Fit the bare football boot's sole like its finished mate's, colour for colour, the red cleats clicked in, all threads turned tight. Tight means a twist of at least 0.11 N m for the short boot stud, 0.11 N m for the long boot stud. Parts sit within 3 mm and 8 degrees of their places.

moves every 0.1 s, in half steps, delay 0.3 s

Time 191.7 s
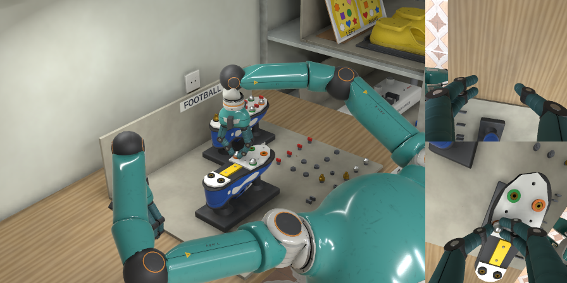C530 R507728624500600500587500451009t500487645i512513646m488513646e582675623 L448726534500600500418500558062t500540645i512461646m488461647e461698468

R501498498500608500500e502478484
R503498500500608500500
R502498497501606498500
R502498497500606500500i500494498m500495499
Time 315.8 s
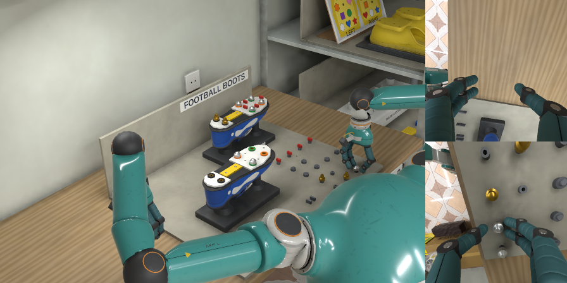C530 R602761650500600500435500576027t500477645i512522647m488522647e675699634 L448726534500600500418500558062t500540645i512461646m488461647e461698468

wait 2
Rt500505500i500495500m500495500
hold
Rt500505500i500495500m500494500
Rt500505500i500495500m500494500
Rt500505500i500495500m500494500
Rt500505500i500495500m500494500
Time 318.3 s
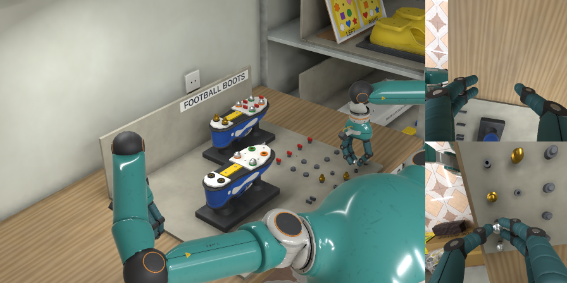C530 R598752648500600500432500573009t500487645i512512646m488513647e670696637 L448726534500600500418500558062t500540645i512461646m488461647e461698468

R408448472500470500500e400486532
R406452471500472500500e398486525
R406454471500472500500e399482516
R405454473500472500500e397476507
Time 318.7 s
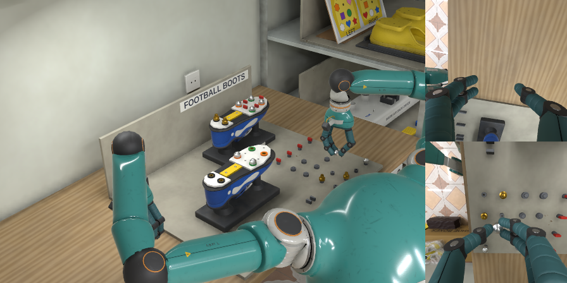C530 R582741644500600500420500560009t500487645i512512646m488513647e656694643 L448726534500600500418500558062t500540645i512461646m488461647e461698468

R403458472500472500500
R402462470500472500500
R403466472499472502500
R408472472499472502500
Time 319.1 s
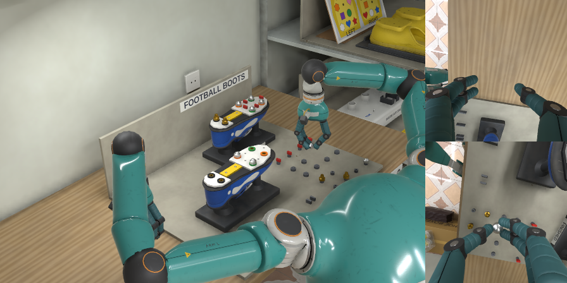C530 R559730637501600500408500539009t500487645i512512646m488513647e628689647 L448726534500600500418500558062t500540645i512461646m488461647e461698468

R417480474500472500500
R430490479502476501500
R447500484502482501500e450492480
R467510490500490500500
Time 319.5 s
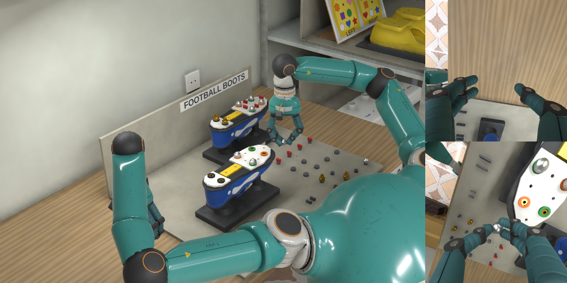C530 R541723631501600499402501521009t500487645i512512646m488513647e611687644 L448726534500600500418500558062t500540645i512461646m488461647e461698468

R484514495499496502500
R493512500
hold
hold
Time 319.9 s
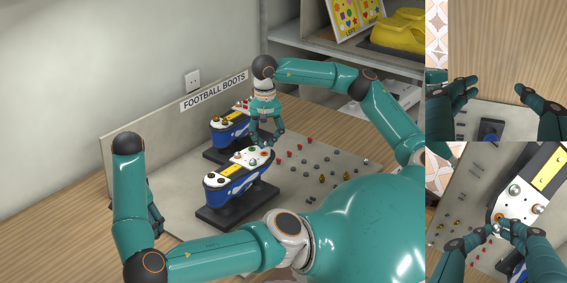C530 R529723627501600500400501508009t500487645i512512646m488513647e599686640 L448726534500600500418500558062t500540645i512461646m488461647e461698468

hold
hold
R502508494
R501514488
R500512490
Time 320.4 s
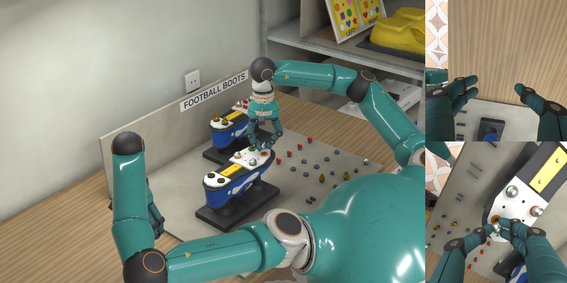C530 R528724627500600500400500507009t500487645i512512646m488513647e599687640 L448726534500600500418500558062t500540645i512461646m488461647e461698468

hold
R500504500
R500506500
hold
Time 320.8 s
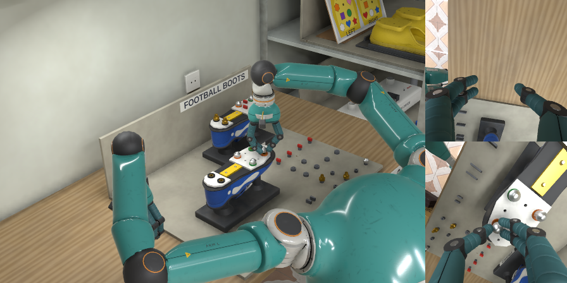C530 R528726625500600500400500507009t500487645i512512646m488513647e599688640 L448726534500600500418500558062t500540645i512461646m488461647e461698468

R500502500
hold
hold
R498500499500544500500
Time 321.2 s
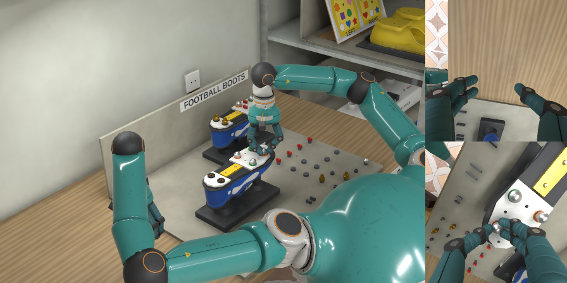C530 R528727625500600500400500507009t500486645i512512646m488513647e599688640 L448726534500600500418500558062t500540645i512461646m488461647e461698468

R498500499502588501500
R498500499502606501500t500507498i500497499m500493498
R498500499500608500500e505480494
R498500499500608500500
R498500499500608500500
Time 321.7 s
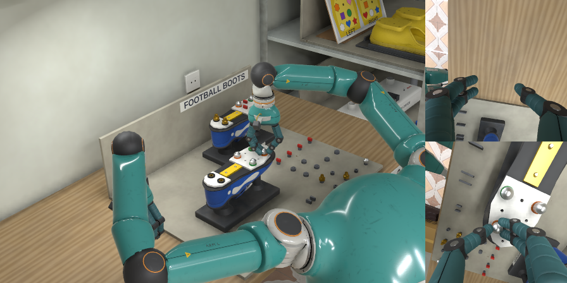C530 R528727625500600500412500547009t500486645i512512646m488513647e599687640 L448726534500600500418500558062t500540645i512461646m488461647e461698468

R498502499500608500500
R498502499502608501500e503480492
R498500499502608501500
R498500499500608500500t500507497i500495499m500492497
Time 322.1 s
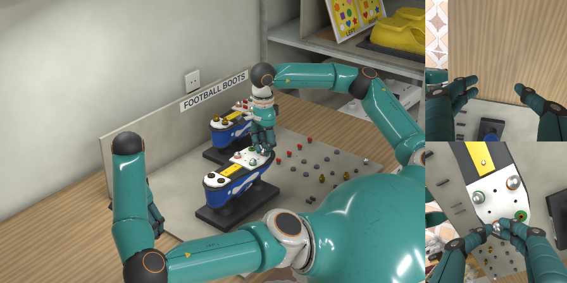C530 R527727625500600500464500593009t500487646i512512646m488513647e600684639 L448726534500600500418500558062t500540645i512461646m488461647e461698468

R498502499499608502500t500506497i500496498e502480491
R498502499500608500500t500507497i500495498
R500500500500608500500i500494498m500491497
R500500500500608500500t500508497
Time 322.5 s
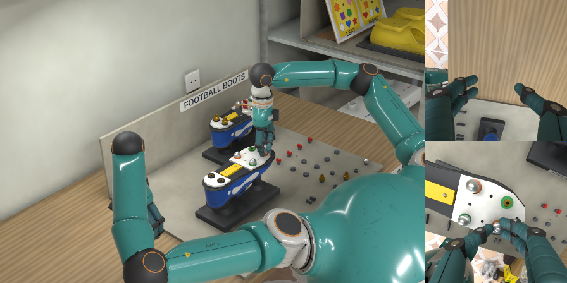C530 R527727625500600500551500586009t500487645i512512647m488514647e600679637 L448726534500600500418500558062t500540645i512461646m488461647e461698468

R500500500502606501500e504476488
R498500499502606501500
R500500497500608500500i500495498
R501500498500608500500
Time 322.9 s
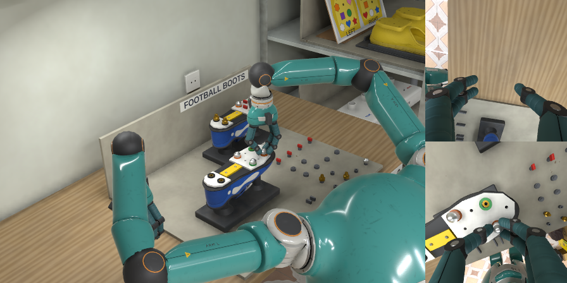C530 R527727626500600500598500522008t500487645i512512646m488513647e601674635 L448726534500600500418500558062t500540645i512461646m488461647e461698468

R500500497500608500500e504478485
R500500497500608500500
R500500497500606500500
R500500497502606501500e503488492
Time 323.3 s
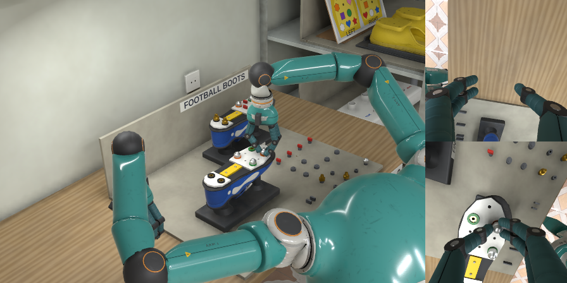C530 R527727626500600500588500453008t500487645i512512646m488513647e601671633 L448726534500600500418500558062t500540645i512461646m488461647e461698468

R500500497502608501500
R500500497499608502500e502500501
R500500497500606500500e502504504
R500500497500606500500e500504503
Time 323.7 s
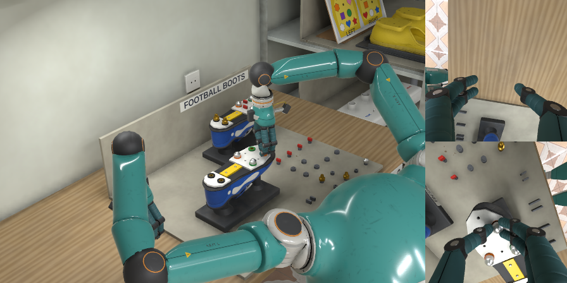C530 R527727626500600500518500402009t500487645i512512646m488513647e602667630 L448726534500600500418500558062t500540645i512461646m488461647e461698468

R500500497502608501500
R500500497502600501500
R500500497500562500500
R498500499500522500500t500506498i500498500m500494498
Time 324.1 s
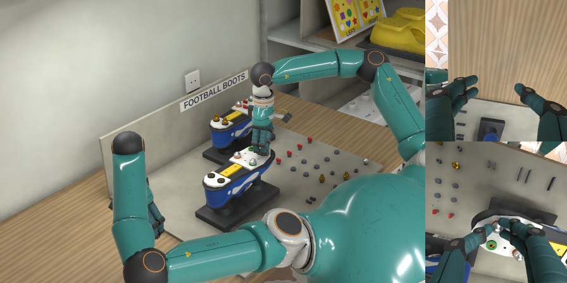C530 R528727626500600500441500419009t500486646i512511646m488513647e603667630 L448726534500600500418500558062t500540645i512461646m488461647e461698468

R498500499500504500500t500507497
Rt500509496i500497499m500493497
Rt500507497m500495498
Rt500502499i500499499m500498499
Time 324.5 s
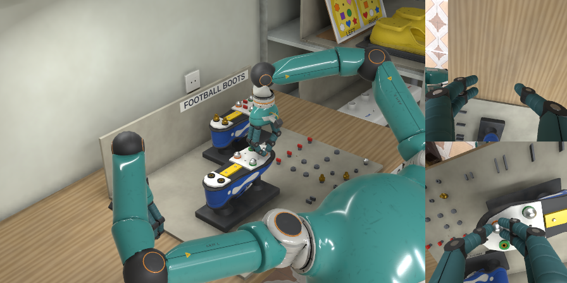C530 R528727626500600500415500447009t500486646i512512646m488513647e603665629 L448726534500600500418500558062t500540645i512461646m488461647e461698468

R498500499500492500500t500499500i500501500m500501500
R498500499500454500500t500498500i500503500m500502500
R497500500498416499500t500497500i500504500m500504500
R499500502498398499500t500497500i500505500m500505500
R499500502500394500500t500497500i500505501
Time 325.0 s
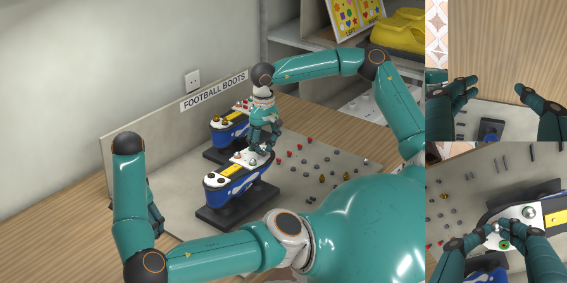C530 R528727626500600500419500442012t500484646i512512646m488513647e603666629 L448726534500600500418500558062t500540645i512461646m488461647e461698468

R499500502500394500500t500498500
R497500500500394500500i500502500
R497500500498394499500e496518509
R498500499498394499500t500501500
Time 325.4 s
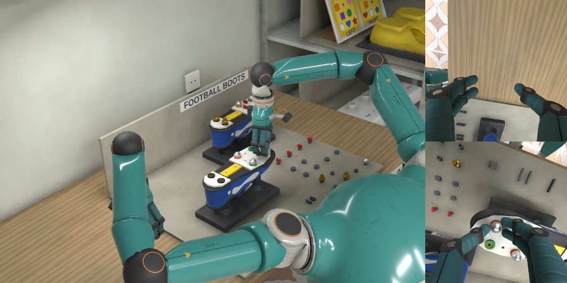C530 R527727626500600500472500404019t500481646i512517646m488518647e602670632 L448726534500600500418500558062t500540645i512461646m488461647e461698468

R498500499500394500500
R498500499500394500500
R498500499500394500500
R498502499500394500500
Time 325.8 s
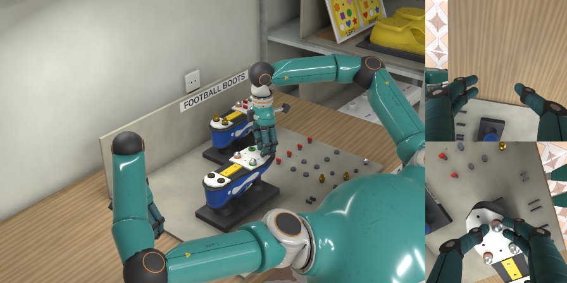C530 R527727626500600500557500418021t500480646i512518647m488519647e601676635 L448726534500600500418500558062t500540645i512461646m488461647e461698468

R501500498500394500500e498512506
R501500498500394500500
R501500498500396500500
R500502497498394499500
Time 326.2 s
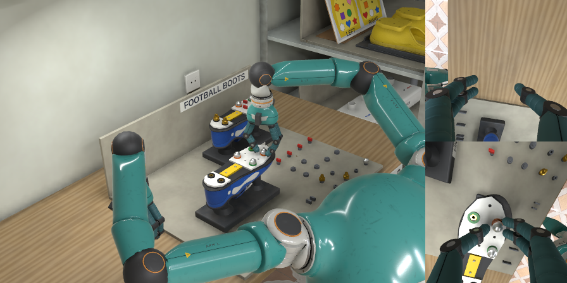C530 R527727625500600500599500483021t500481646i512518647m488519647e600680637 L448726534500600500418500558062t500540645i512461646m488461647e461698468

R500500497498394499500
R501500498500394500500
R503500500500394500500e499510504
R503500500500394500500
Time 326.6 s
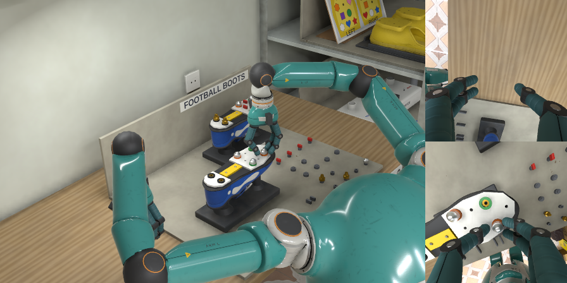C530 R527727625500600500581500559021t500481646i512518647m488519647e599684639 L448726534500600500418500558062t500540645i512461646m488461647e461698468

R501500498500394500500e500500500
R501502498500394500500e501494498
R502498501500394500500
R502498501498394499500e499506502
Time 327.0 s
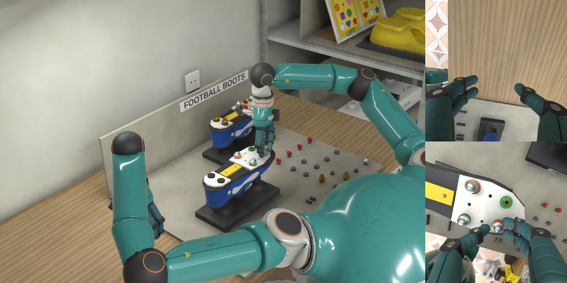C530 R527727625500600500515500599021t500481646i512518647m488519647e599686639 L448726534500600500418500558062t500540645i512461646m488461647e461698468

R502502501500394497500e501496498
R502500501500394500500
R502498501500394500500
R502502504498400499500e498512503
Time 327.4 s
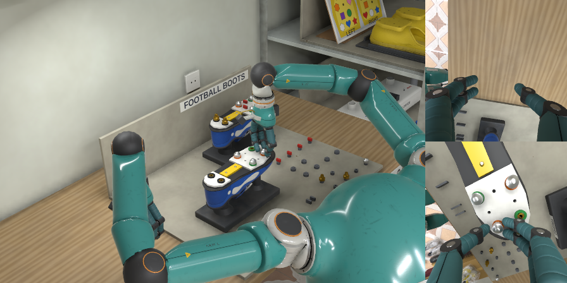C530 R528727625500600500440500580021t500481646i512518647m488519647e599686639 L448726534500600500418500558062t500540645i512461646m488461647e461698468

R500506503500430500500
R502510501500460500500
R501508498500482500500
hold
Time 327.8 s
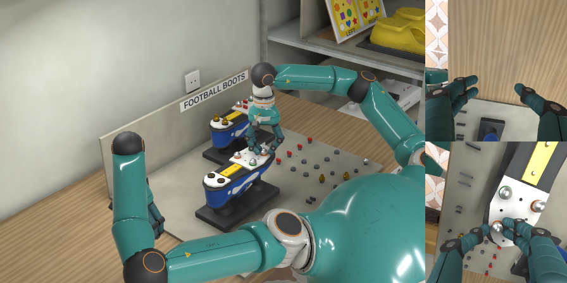C530 R528727625500600500402500518021t500481646i512518647m488519647e599688640 L448726534500600500418500558062t500540645i512461646m488461647e461698468

hold
R500504500
Rt500505499i500496500m500496500
R500498500t500506499m500495500
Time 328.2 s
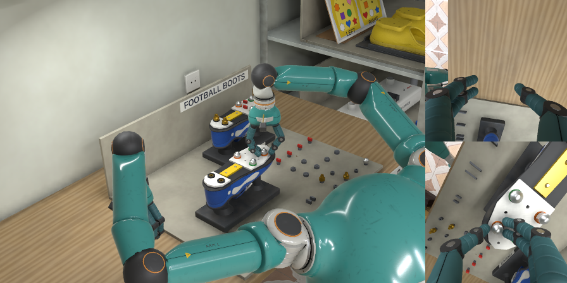C530 R528728625500600500400500506020t500481646i512518646m488518647e599688641 L448726534500600500418500558062t500540645i512461646m488461647e461698468

R500494500t500506500i500496500
R500494500500504500500t500504500i500495500m500495500
Rt500499500m500499500
Rt500502499i500499500m500498499
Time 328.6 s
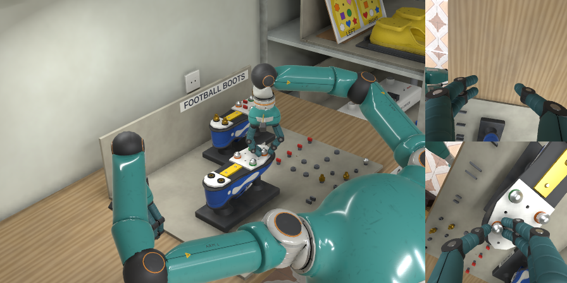C530 R528728625500600500400500506014t500484645i512516646m488516647e599688641 L448726534500600500418500558062t500540645i512461646m488461647e461698468

Rt500506498i500498499m500496498
R501498498500502500500t500510497i500496498m500494498
R501498498500510500500t500510496i500494497m500493497
R498498499500546500500
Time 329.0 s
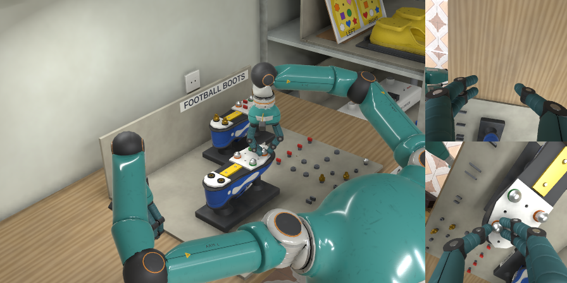C530 R528727625500600500400500508012t500485646i512514647m488514647e599688640 L448726534500600500418500558062t500540645i512461646m488461647e461698468

R497498498500584500500i500494498m500491497
R498498496500604500500m500492497
R498498496502608501500i500495498e505480494
R497498498502608501500
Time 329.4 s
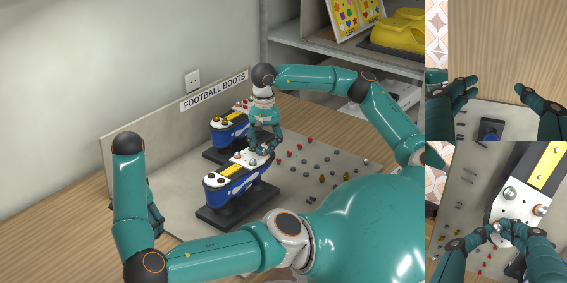C530 R528727625500600500408500540009t500487645i512513646m488514647e599687640 L448726534500600500418500558062t500540645i512461646m488461647e461698468

R497498498500608500500
R498498499500608500500e502478491
R497498498502608501500
R498498499502608501500
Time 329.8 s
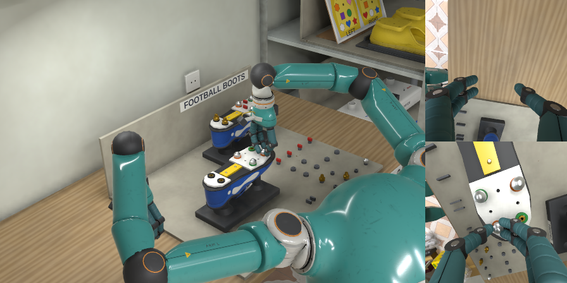C530 R527727625500600500466500594009t500487645i512513646m488514647e600684639 L448726534500600500418500558062t500540645i512461646m488461647e461698468

R497498500499608502500
R497498500499608502500e503478490
R497498500502608501500
R498498499502608501500
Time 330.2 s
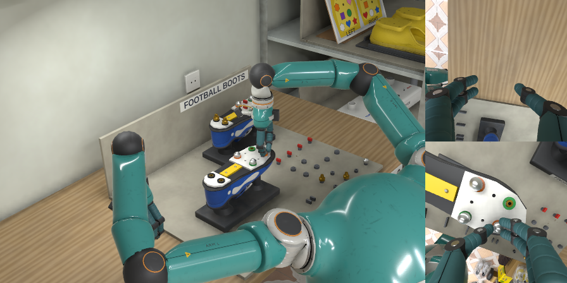C530 R527727625500600500544500590009t500488645i512513646m488514647e600680637 L448726534500600500418500558062t500540645i512461646m488461647e461698468

R498498499500608500500
R500498500500608500500e504478488
R500498500500606500500
R500498500500606500500
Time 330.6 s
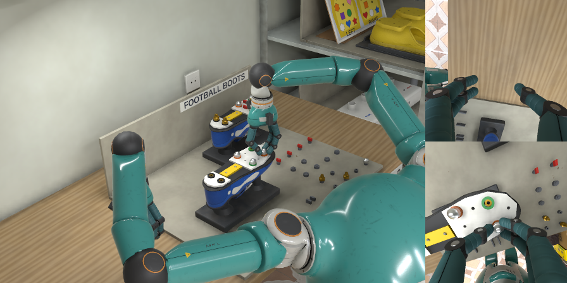C530 R526727625500600500596500529009t500488645i512513646m488514647e601675635 L448726534500600500418500558062t500540645i512461646m488461647e461698468

R500498500500608500500e502476484
R501498498500608500500
R501498498502608501500
R501498498502608501500
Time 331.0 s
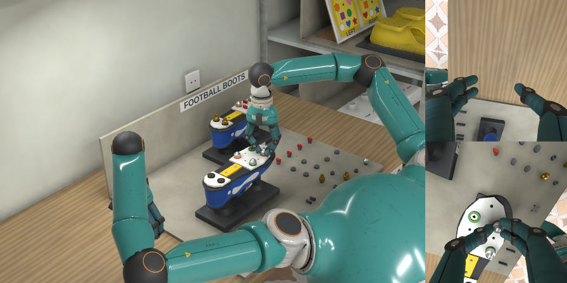C530 R527728626500600500588500452009t500488645i512513646m488514647e601671632 L448726534500600500418500558062t500540645i512461646m488461647e461698468

R501498498500608500500e501492496
R502498497500606500500e500502503
R501498498500608500500
R501498496500608500500e502504504
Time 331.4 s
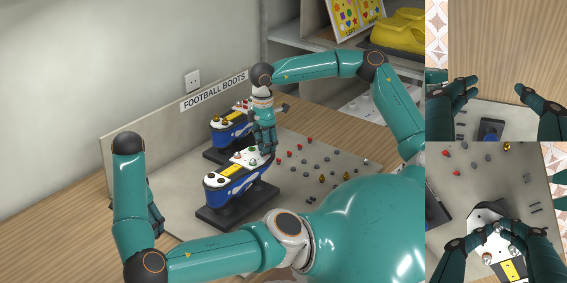C530 R527727626500600500535500406009t500487645i512513646m488513646e602667630 L448726534500600500418500558062t500540645i512461646m488461647e461698468

R501498496502608501500
R501498496500608500500
R501498496500600500500
R500498497500562500500
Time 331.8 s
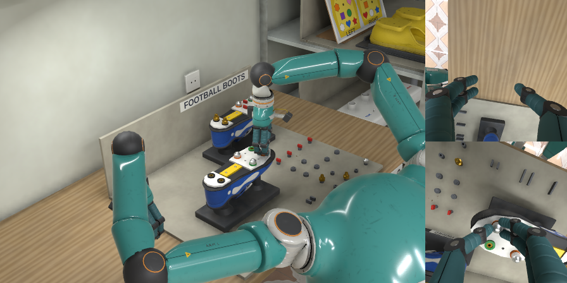C530 R528728626500600500457500410009t500486645i512512646m488513646e602667630 L448726534500600500418500558062t500540645i512461646m488461647e461698468

R500498497500522500500
hold
hold
Rt500509497i500497499m500494498
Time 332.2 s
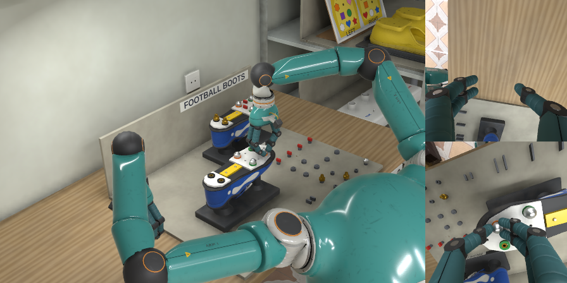C530 R528728626500600500414500449009t500486645i512512646m488513646e603664628 L448726534500600500418500558062t500540645i512461646m488461647e461698468

R500498497500490500500t500504499i500499500m500497499
R498498499500454500500t500499500i500501500m500501500
R497498500500414500500t500498500i500502500m500502500
R497500500500396500500t500498499i500503500m500503500
R497502500498394499500t500497499i500504500m500504500
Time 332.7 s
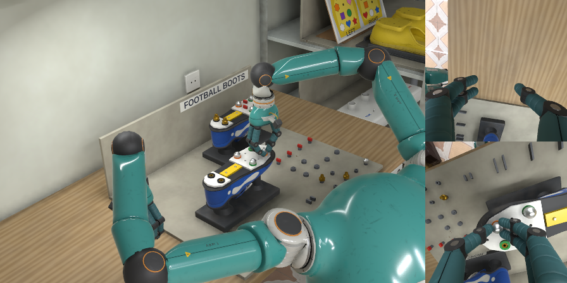C530 R528727626500600500415500447009t500486646i512512646m488513646e603664628 L448726534500600500418500558062t500540645i512461646m488461647e461698468

R499502502498394499500
R499500502500392500500
R499500502500392500500e497518510
R498500499500394500500i500501500m500501500
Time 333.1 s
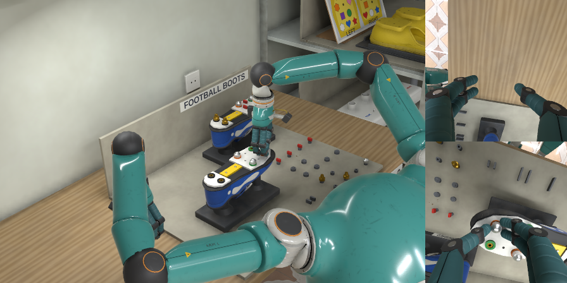C530 R527727626500600500479500402017t500482645i512515646m488516647e602671633 L448726534500600500418500558062t500540645i512461646m488461647e461698468

R497500498500394500500i500502500
R498502499500394500500
R498502499498394499500i500501501
R500500497500394497500e492514504
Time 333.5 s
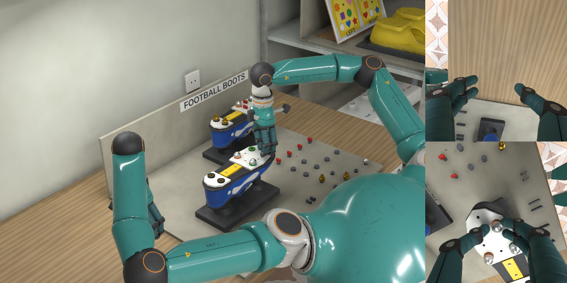C530 R527727626500600500547500412019t500481645i512517646m488518647e602674635 L448726534500600500418500558062t500540645i512461646m488461647e461698468

R500500497500394500500
R500500500500394500500
R500500500500394500500
R501500498500394500500
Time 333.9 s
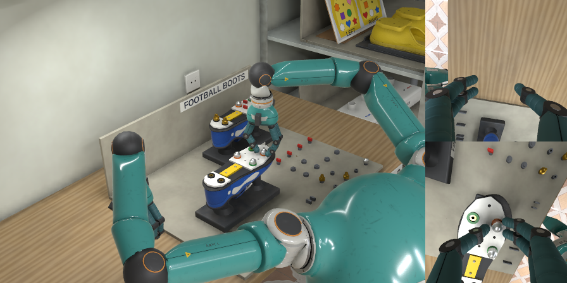C530 R527727625500600500596499472021t500481645i512518647m488518647e600678636 L448726534500600500418500558062t500540645i512461646m488461647e461698468

R502500497500394500500
R501500498498394499500e495512504
R501500498498394499500
R501500498500394500500
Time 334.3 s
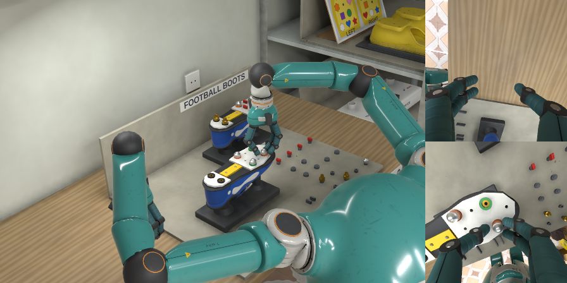C530 R527727625500600500582500557021t500481645i512518647m488518647e599684639 L448726534500600500418500558062t500540645i512461646m488461647e461698468

R503502500500394500500
R503500500500394500500e503496500
R502500501500394500500
R502498501500394500500e502500501
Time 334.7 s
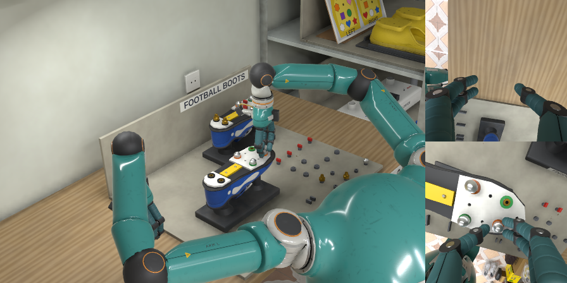C530 R527727625500600500516500599021t500481645i512518647m488518647e599687640 L448726534500600500418500558062t500540645i512461646m488461647e461698468

R502502501498392499500e500498500
R502500501498392499500e501494498
R502500501500394500500
R500500503500400500500
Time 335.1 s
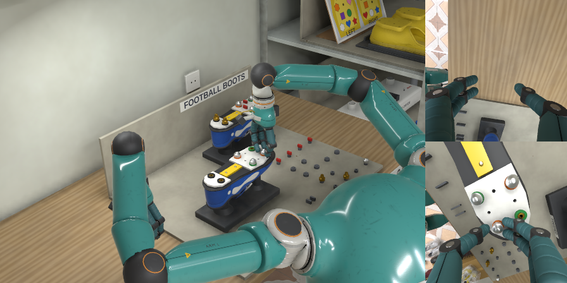C530 R527727625500600500449500586021t500481645i512518647m488518647e599686640 L448726534500600500418500558062t500540645i512461646m488461647e461698468

R500500503501428498500
R502500501500460500500
R501500498500484500500
hold
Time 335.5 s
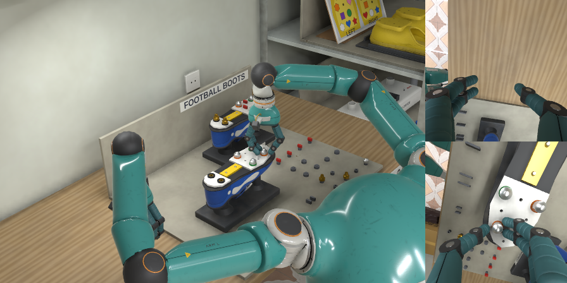C530 R528727625500600500402500518021t500481645i512518647m488518647e599688640 L448726534500600500418500558062t500540645i512461646m488461647e461698468

R500500500
hold
hold
Rt500505500i500494500m500495500
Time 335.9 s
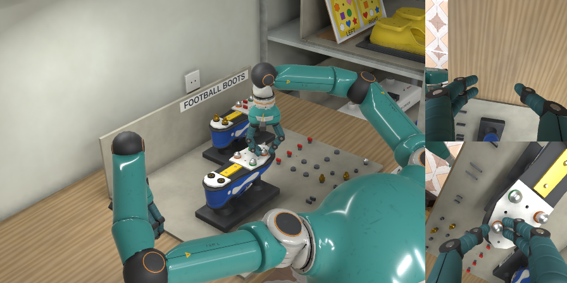C530 R528727625500600500400500507021t500481645i512518647m488518647e599688640 L448726534500600500418500558062t500540645i512461646m488461647e461698468

R500500500500502500500
Rt500505500i500494500m500495500
Rt500505500i500494500m500499500
Rt500501499i500498499m500498499
R500500500500502500500t500504498i500496498m500496498
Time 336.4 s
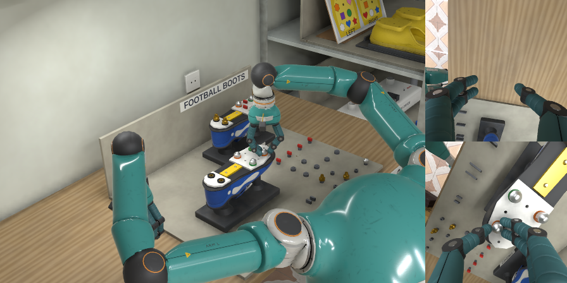C530 R528727625500600500400500507013t500485645i512514647m488515647e599688640 L448726534500600500418500558062t500540645i512461646m488461647e461698468

Rt500506497i500495497m500494498
R500500500500510500500
R501500498500546500500e505486496
R501500498500584500500
R500498497500604500500
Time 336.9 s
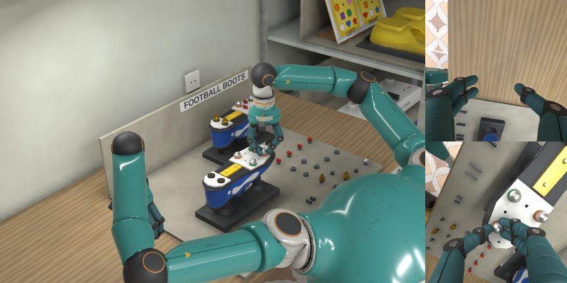C530 R528727625500600500401500511010t500486645i512512647m488514646e599688640 L448726534500600500418500558062t500540645i512461646m488461647e461698468

R500498497500608500500
R498498499502608501500
R498498499502606501500i500494498m500494498e506478492
R498500499502608501500i500495498m500495498
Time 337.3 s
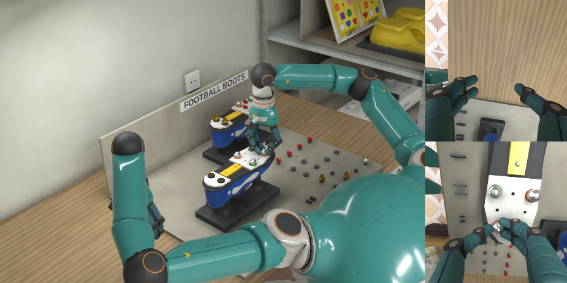C530 R528727625501600500432501573010t500487645i512513647m488514647e600685639 L448726534500600500418500558062t500540645i512461646m488461647e461698468

R498498499500608500500
R498498499499608502500t500506498i500494498m500494498
R498500499502608501500t500507498i500493498e504478491
R498498499502608501500m500493498
